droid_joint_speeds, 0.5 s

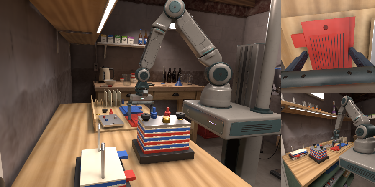R joints 27 33 9 130 -17 18 -94, 418 -122 894, 1 0 -100, 100 1 1, 110. Torso joints 590. Base. Camera 680 756 1180, -28 -95 -17, -96 27 4

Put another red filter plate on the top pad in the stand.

[0.01, -0.02, 0.01, 0.00, 0.00, 0.02, 0.00, 0.22, 0.000, 0.000, 0.000, 0.000]
